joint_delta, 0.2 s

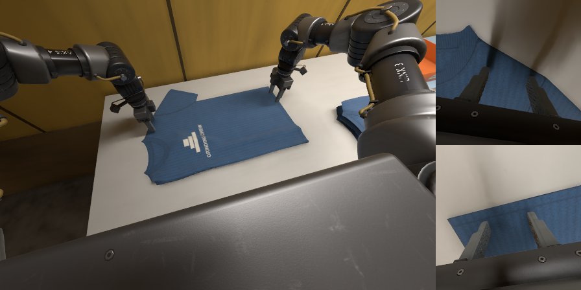R joints 99 37 -125 61 -67 20 26, 614 -452 830, -1 0 -100, -100 0 1, 61. L joints 102 13 -126 81 -59 17 69, 593 163 830, 0 0 -100, 100 0 0, 61. Torso joints 672. Base. Head -15 60. Camera 114 -17 1350, 48 -13 -87, -26 -97 0

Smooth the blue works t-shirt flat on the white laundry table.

R490500501496508497499500 L491500498497504493499500
